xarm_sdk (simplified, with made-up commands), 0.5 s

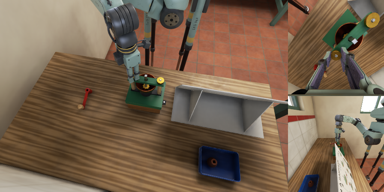R 579 -120 206, 1 0 -100, 75 66 1, 28. Base. Camera 932 11 725, -45 -11 -89, -19 98 -2
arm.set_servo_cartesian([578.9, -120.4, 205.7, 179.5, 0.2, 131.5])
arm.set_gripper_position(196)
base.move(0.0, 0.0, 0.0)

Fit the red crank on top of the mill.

arm.set_servo_cartesian([578.9, -120.4, 205.7, 179.5, 0.3, 132.1])
arm.set_gripper_position(318)
base.move(-0.1, -0.1, 0.0)
